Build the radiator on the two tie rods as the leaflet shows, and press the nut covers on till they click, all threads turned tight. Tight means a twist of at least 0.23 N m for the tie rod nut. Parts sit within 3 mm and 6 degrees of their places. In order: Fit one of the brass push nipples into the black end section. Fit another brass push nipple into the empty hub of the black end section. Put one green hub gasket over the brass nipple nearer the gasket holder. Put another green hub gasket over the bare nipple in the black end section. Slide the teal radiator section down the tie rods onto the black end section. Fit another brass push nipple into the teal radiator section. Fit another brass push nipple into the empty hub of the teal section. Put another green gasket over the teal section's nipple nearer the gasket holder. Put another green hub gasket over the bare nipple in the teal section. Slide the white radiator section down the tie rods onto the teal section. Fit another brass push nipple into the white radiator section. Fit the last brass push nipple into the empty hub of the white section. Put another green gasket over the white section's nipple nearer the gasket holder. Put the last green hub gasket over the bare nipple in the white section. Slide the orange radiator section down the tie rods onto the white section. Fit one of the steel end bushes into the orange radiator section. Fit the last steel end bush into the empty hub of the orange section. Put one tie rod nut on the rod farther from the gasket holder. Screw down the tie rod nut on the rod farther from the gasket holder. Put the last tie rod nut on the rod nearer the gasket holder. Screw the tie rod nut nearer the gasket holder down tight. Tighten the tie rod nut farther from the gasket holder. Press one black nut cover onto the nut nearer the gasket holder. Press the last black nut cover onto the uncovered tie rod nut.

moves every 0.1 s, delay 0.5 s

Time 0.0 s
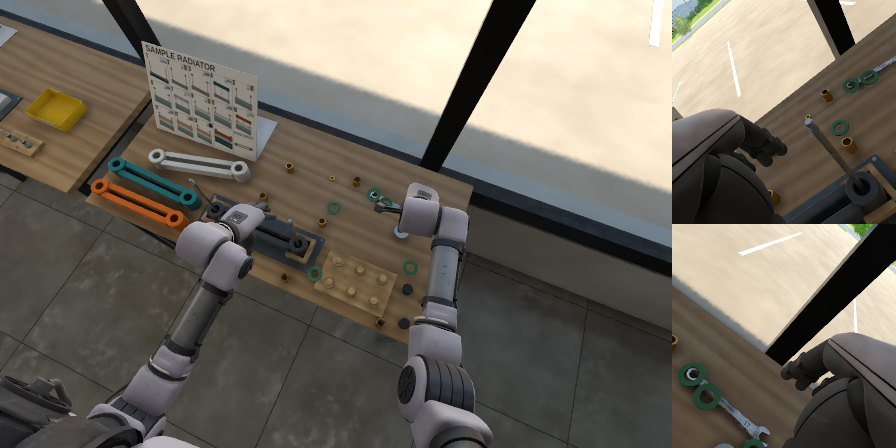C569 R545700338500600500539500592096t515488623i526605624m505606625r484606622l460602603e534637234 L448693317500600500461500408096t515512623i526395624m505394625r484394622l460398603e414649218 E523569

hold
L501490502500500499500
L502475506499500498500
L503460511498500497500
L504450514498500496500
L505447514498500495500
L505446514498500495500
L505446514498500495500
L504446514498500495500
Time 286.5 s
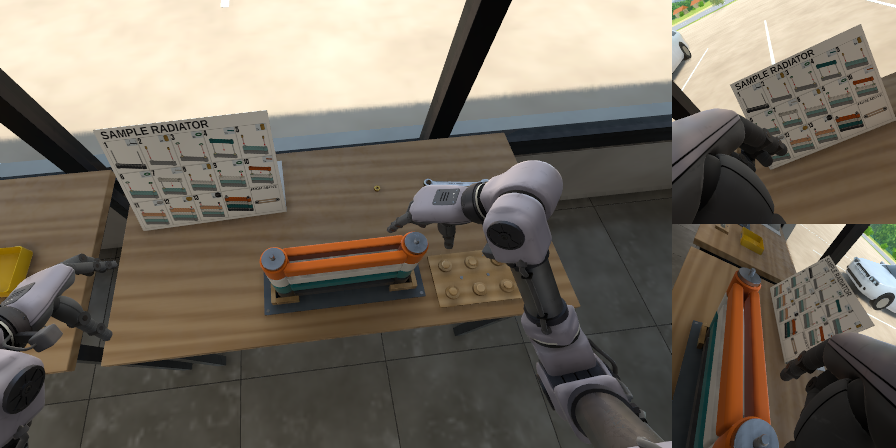C564 R539646316500600499408500540064t515493624i525601626m505544575r489540566l473538559e594641248 L401634280519598506530500405096t515512623i526395624m505394625r484394622l460398603e400635187 E483564

R546522523501515500500t500510489i499491488
R546521523500515500500t500509494i499491493
R545521523501515500500t500510497i499491497
R547522523501516500500t500505499i500500499
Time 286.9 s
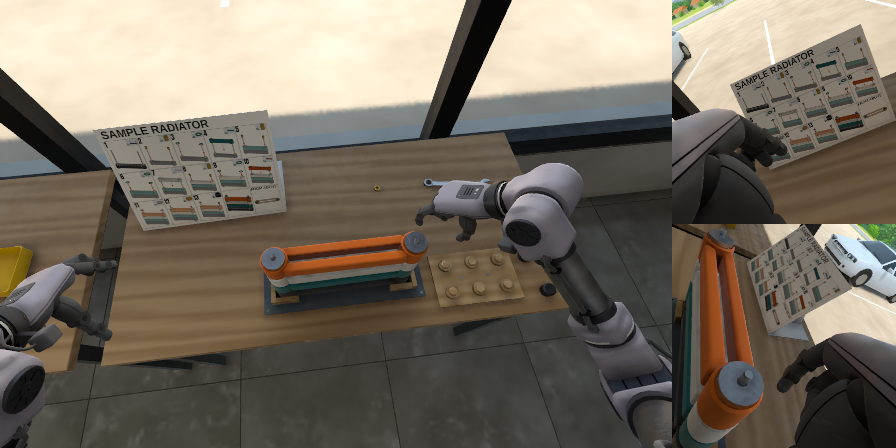C564 R553653323500600499415501553044t515506622i524587623m505544574r489540566l473538559e610632246 L401634280519598506530500405096t515512623i526395624m505394625r484394622l460398603e400635187 E483564

R546521523501516499500t501506499i500499499m500500499r500500499l500500499
R546521522500515499500t500499500i500497500m500499500r500499500l500499500
R545523519500515500500t500501500
R546525513501516500500i500498500m500500501
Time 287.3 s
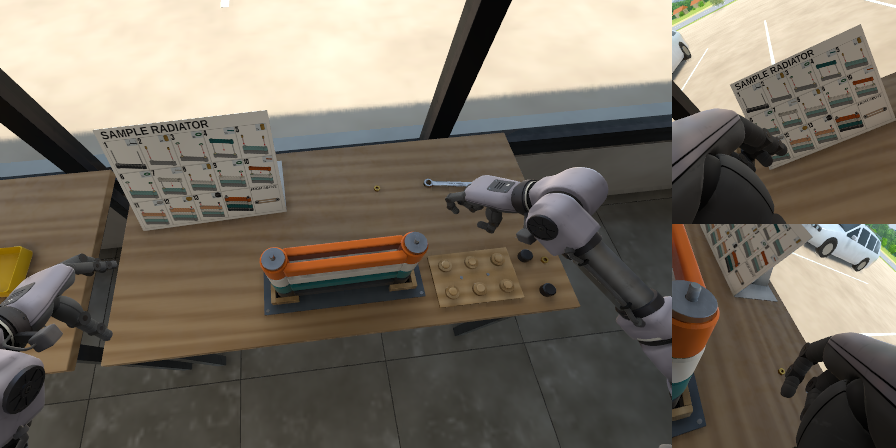C564 R572661332500600499429501570025t515519609i523574610m505544574r489540566l473538559e624619243 L401634280519598506530500405096t515512623i526395624m505394625r484394622l460398603e400635187 E483564

R545527504501517499500t500502499i500497499m500500499r500500499
R544530494501517499500t500499500i500498500m500501500r500501500
R542532484500517499500t500499500i500499500
R539533476500516500500t501503499i500497499m500500499r500500499l500501499
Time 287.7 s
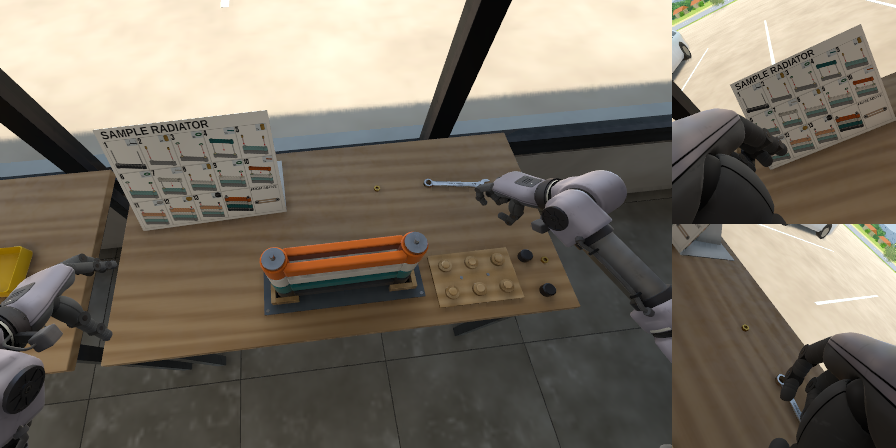C564 R592670342500600499446501584018t516524608i523571609m505543574r489540566l473537559e627616244 L401634280519598506530500405096t515512623i526395624m505394625r484394622l460398603e400635187 E483564

R537533472500516500500t500501500i500500501m500499500r500500501l500501500
R535532471501515499500i500501501r500500501
R534532470500515499500m500500501r500500501l500500501
R534532470500515500500
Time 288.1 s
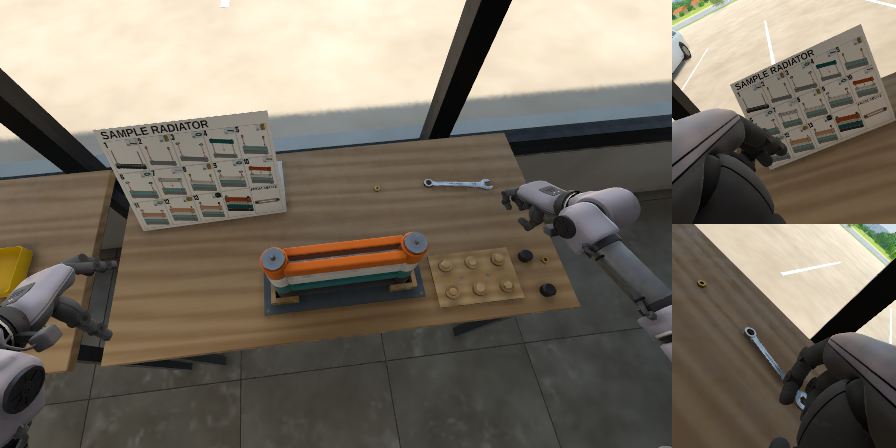C564 R610682342500600500468500595016t515524608i523568609m505544574r489540566l473537559e627616242 L401634280519598506530500405096t515512623i526395624m505394625r484394622l460398603e400635187 E483564

R531529473500514500500
R526523478500511499500
R516515486500507499500
R507506495
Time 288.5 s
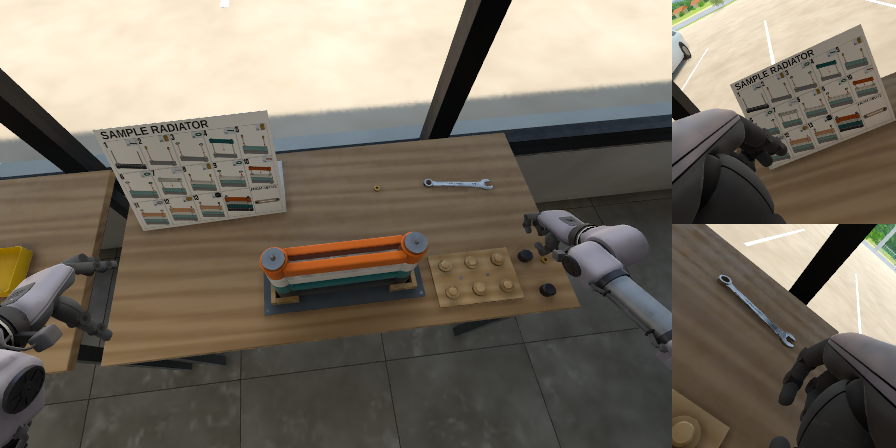C564 R626695331500600500490500599015t516525608i523567610m505543574r489540566l473538559e630614233 L401634280519598506530500405096t515512623i526395624m505394625r484394622l460398603e400635187 E483564

hold
R500500500500500500500
R500500500
R504505505
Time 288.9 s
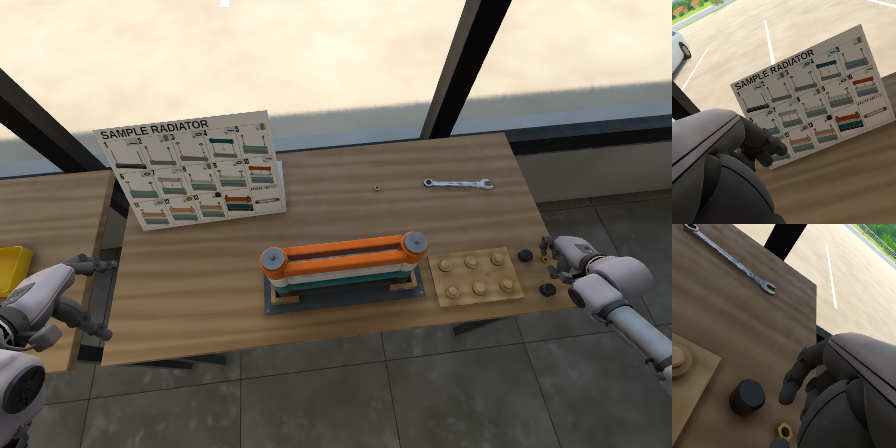C564 R638706321500600500508500600015t516525608i523568610m505543574r489540566l473538560e629617226 L401634280519598506530500405096t515512623i526395624m505394625r484394622l460398603e400635187 E483564

R510511512500501500500
R513517517
R513521517500502500500
R510521512
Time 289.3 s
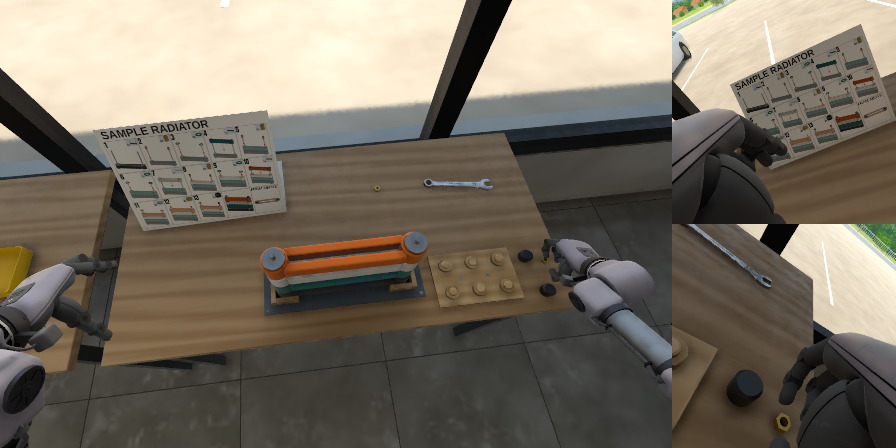C564 R638707320500600500509500600015t516525608i523568610m505543574r489540566l473538560e629618225 L401634280519598506530500405096t515512623i526395624m505394625r484394622l460398603e400635187 E483564

R505520505
R502514501
hold
hold
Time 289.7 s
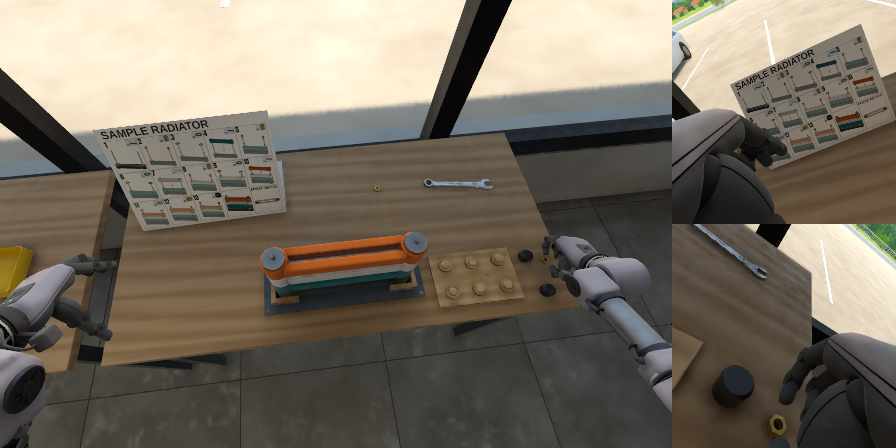C564 R643712325500600500510500600015t516525608i523568610m505543574r489540566l473538560e624623230 L401634280519598506530500405096t515512623i526395624m505394625r484394622l460398603e400635187 E483564

Ri500500501
Rt500504500i500496500
Rt500505500
Ri500495500
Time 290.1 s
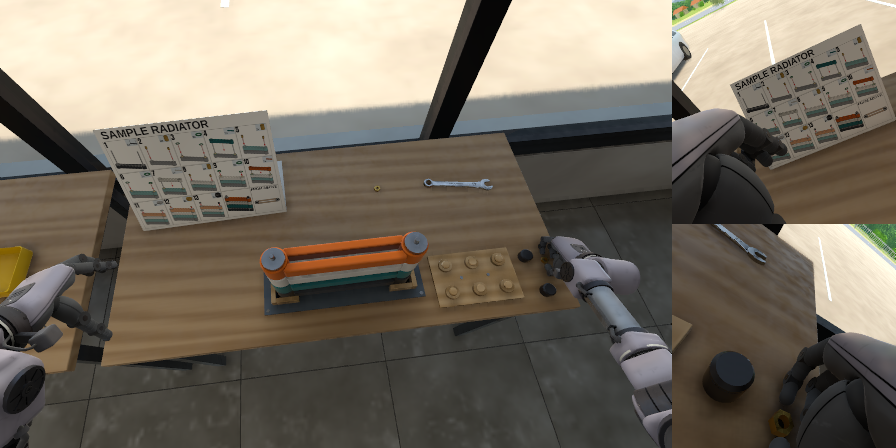C564 R644719327500600500511500599015t516525608i523567609m505543574r489540566l473538560e617629238 L401634280519598506530500405096t515512623i526395624m505394625r484394622l460398603e400635187 E483564

Ri500496501
Rt500502501i500496501
Ri500496500
Rt500503500i500495500
R500502499t500500499i500498499m500500499r500500499l500500499
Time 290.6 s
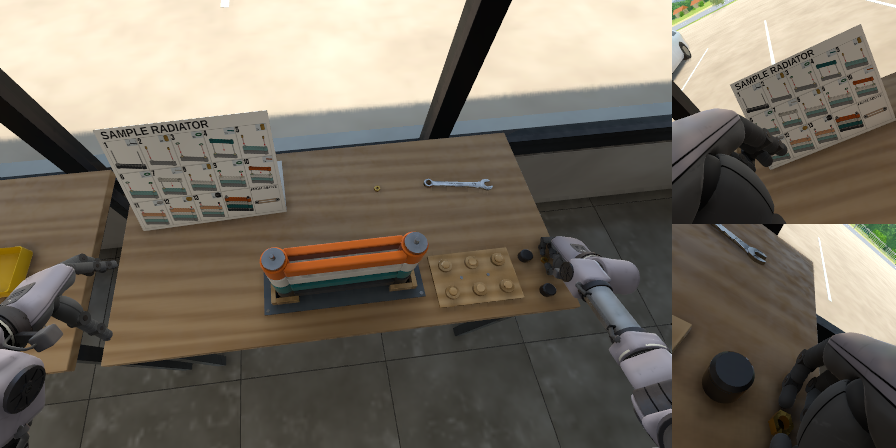C564 R644719327500600500511500599010t516529608i522563609m505543574r489540566l473538560e617629238 L401634280519598506530500405096t515512623i526395624m505394625r484394622l460398603e400635187 E483564

Rt500503498i500497498m500500497r500500497l500500497
hold
R500496499t501505499i500496499m500500497r500500497l500500498
R500488499m500500497r500500497l500500498
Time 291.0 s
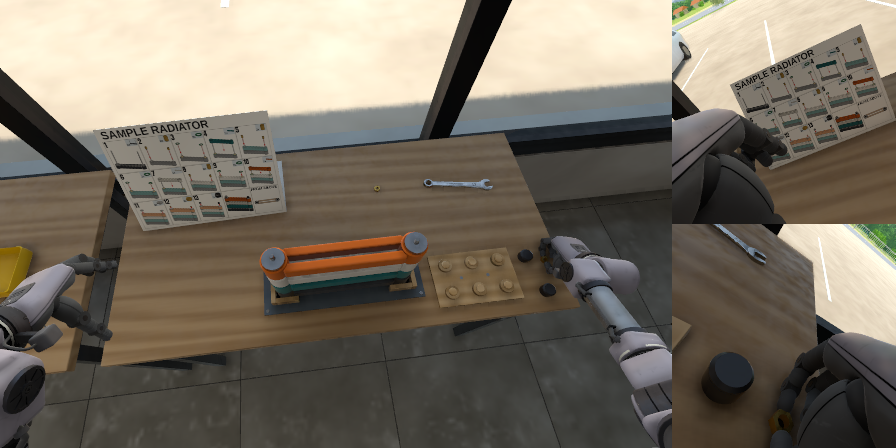C564 R644718327500600500511500599005t516531608i522559610m505543574r489540566l473538560e617629238 L401634280519598506530500405096t515512623i526395624m505394625r484394622l460398603e400635187 E483564

R499475501500498500500
R495464503500497500500m500500497r500500497l500500498
R486462508500492500500
R474467512500485500500m500500497r500501497l500501498
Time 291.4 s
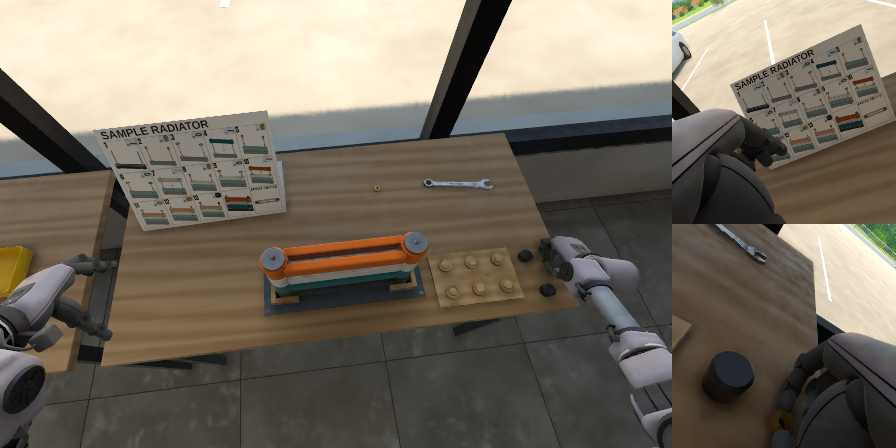C564 R644719327500600500511500599005t515531607i522558609m505543572r489540564l473538557e617629238 L401634280519598506530500405096t515512623i526395624m505394625r484394622l460398603e400635187 E483564

R468473516500481500500
R466476517500480501500
R467477517500481501500m500501498r500501499l500501499
R467477517500481501500
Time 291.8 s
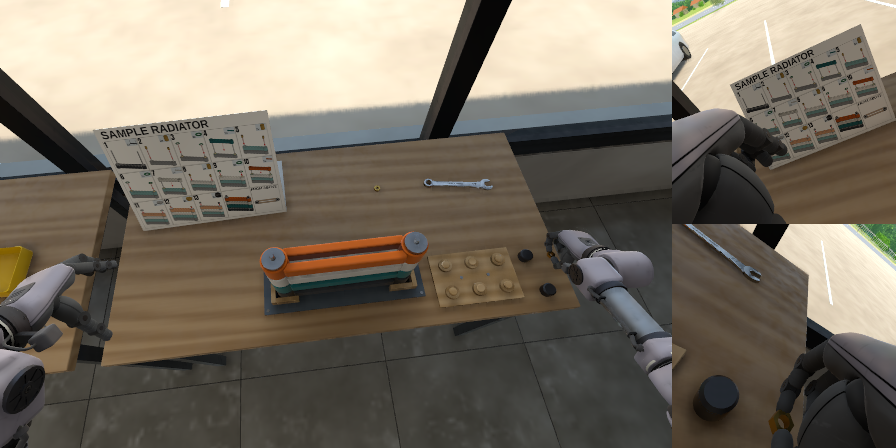C564 R643707328500600500508500600005t515531608i522558610m505544568r489540560l473538555e623623234 L401634280519598506530500405096t515512623i526395624m505394625r484394622l460398603e400635187 E483564

R467477517500481500500
R467477517500480500500
R468478517500480501500
R467478517500481501500
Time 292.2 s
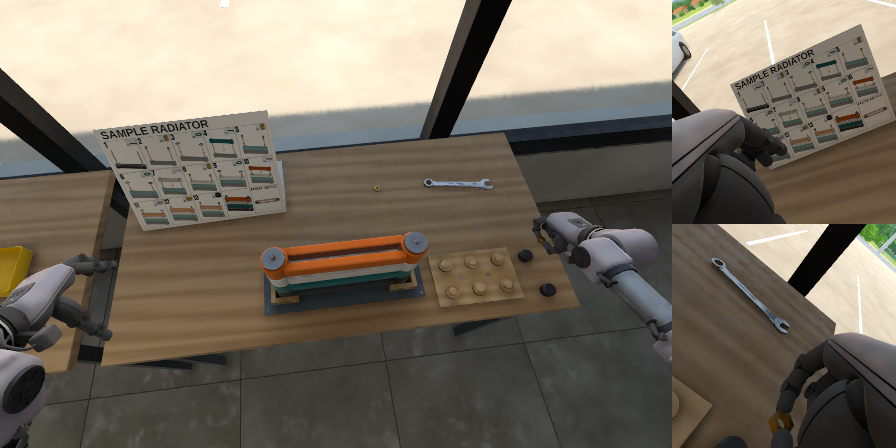C564 R630696334500600500482500598005t515531608i522558610m505544566r488541558l473539553e629616236 L401634280519598506530500405096t515512623i526395624m505394625r484394622l460398603e400635187 E483564

R467477517499481500500
R467478516499481500500
R468477517500480500500
R467478517500480501500
